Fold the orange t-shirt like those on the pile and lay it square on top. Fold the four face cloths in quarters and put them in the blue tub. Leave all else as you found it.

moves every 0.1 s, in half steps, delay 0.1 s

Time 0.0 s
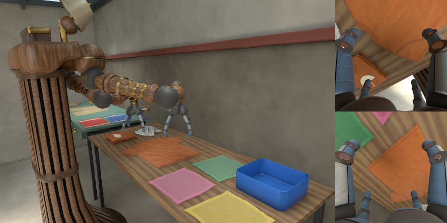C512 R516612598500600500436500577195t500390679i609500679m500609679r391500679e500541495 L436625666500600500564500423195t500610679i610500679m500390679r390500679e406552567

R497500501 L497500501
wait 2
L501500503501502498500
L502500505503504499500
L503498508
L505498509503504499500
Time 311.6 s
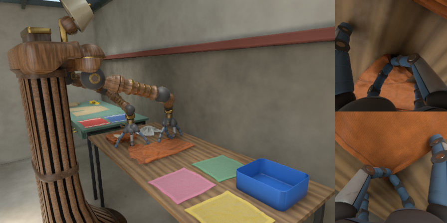C512 R504660698504600496437506577000t500488675i623500674m500507671r379500675e491554603 L427660661501600495483505598000t500512674i624500673m500493671r376500673e360557737

R499500497i496500502 Lt500487493i494500503m500515491
Ri496500501m500484490
Rt500513492
Rm500484489 Lt500487492m500516489
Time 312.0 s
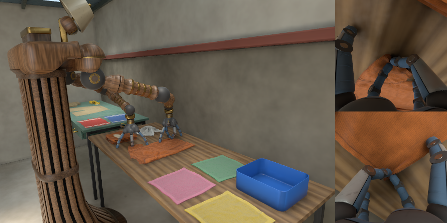C512 R504660697504600495437507577000t500488675i616500677m500507673r384500677e491554603 L427660661501600495483505598000t500511675i616500677m500492673r384500677e361556737

Lm500517489
hold
R499502497
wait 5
L498500499
R498498499 L499492497
R498492499 L499482497498498499500
R501490498500502500500 L499478497
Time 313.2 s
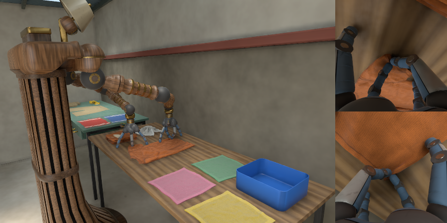C512 R504660697504600495437507577000t500488675i615500677m500507673r384500677e491554603 L427659661501600494483506598000t500511675i615500677m500493673r384500677e361556737

R501488498500504500500e503488504 L501476498500496500500
R499486497500506500500 L503472495502494501500
R500486496500508500500 L504470493502492501500
R503484495502510501500 L504468491502488501500
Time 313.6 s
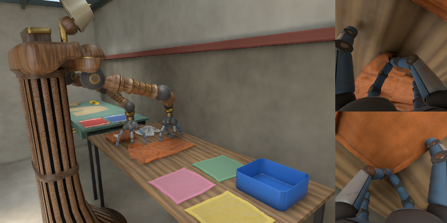C512 R504657697504600494440507579000t500488675i615500677m500507673r384500677e493552603 L428653660501600494479506598000t500511675i615500677m500493673r384500677e360554738

R504484493502512501500 L508468488500486500500
R504484491502514501500 L510466485500484500500
R504484491502516501500 L511466483502480501500
R507482490502518501500 L514464480502476501500e524494492
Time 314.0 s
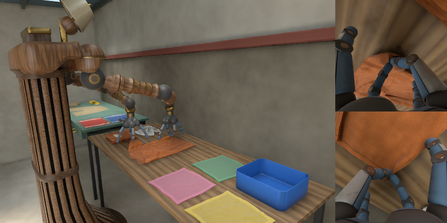C512 R506654696503600495448505585000t500488675i615500677m500507673r384500677e495551601 L430646658502600495468505594000t500511675i615500677m500493673r384500677e362553738

R507482490504520502500 L516464477501474503500e530494488
R509482486504522502500 L519464474501472503500
R510484485502522501500 L522466468502468501500
R511486483502522501500 L523468467502466501500
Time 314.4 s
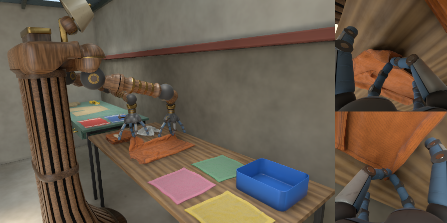C512 R507650693501600497462503592000t500488675i615500677m500507673r384500677e497549596 L434637653501600496449504586000t500511675i615500677m500492673r384500677e368552736

R511486481504522502500 L526470464502466501500
R511486481504520502500 L530474461502468501500
R514488480502516501500e511490481 L530476457502468501500
R514490480502512501500 L531478455502468501500
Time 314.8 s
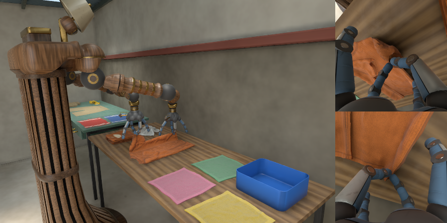C512 R510647690500600499477501597000t500488675i615500677m500507673r384500677e500549591 L440631645501600498428502570000t500511675i615500677m499492673r384500677e377554731

R515490478502508501500 L533482456502470501500e553502464
R516492477504506502500 L536488453502474501500e555500460
R516494477504502500500 L537492451502478501500
R516498477506500501500 L534498452501482503500
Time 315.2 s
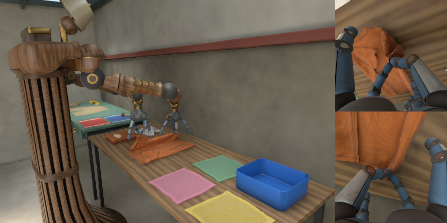C512 R514645685500600501483499598000t500488675i615500677m500507673r384500677e503547585 L448627635500600500415500553000t500511675i615500677m499492673r384500677e389555723

R516500477508500502500 L534500452503488504500
R518502477508500502500 L536506453504494502500
R515504478510500503500 L535510455502498501500e544500455
R513506478510500503500 L532514458501500503500e542498456
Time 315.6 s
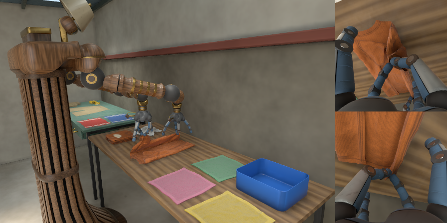C512 R518645681499600507482493598000t500488675i615500677m500507673r384500677e506548577 L456628625497600501411497545000t500511675i615500677m499492673r384500677e400556712

R512508479511500501500 L529516459501500503500
R511510481513500502500 L528520460501500503500
R511510481513500502500 L526524464502500501500
R511510483511500501500 L525526468502500501500
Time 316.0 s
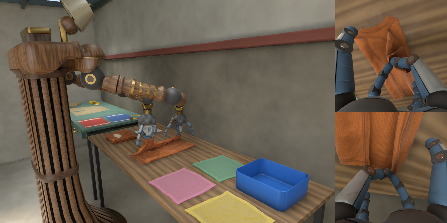C512 R521647677497599516483484597000t500488675i615500677m500507673r384500677e507552567 L463632616494600502411493545000t500511675i615500677m499492673r384500677e409557702

R509512486511500501500e501512470 L521528470501500503500
R506514487510500503500 L518530473501500503500
R506514487508500502500 L516530477502500501500
R505514489508500502500 L514530480502500501500e515504469
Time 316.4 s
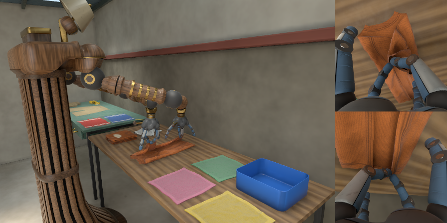C512 R523649674496597523483477596000t500488675i615500677m500507673r384500677e508555559 L468638610491600504411490545000t500511675i615500677m499492673r384500677e414559693

R504514491508500502500 L511532483
R504514493506500501500 L509532486502500501500
R503514495504500500500 L505530489
R502512496 L504528493500500500500
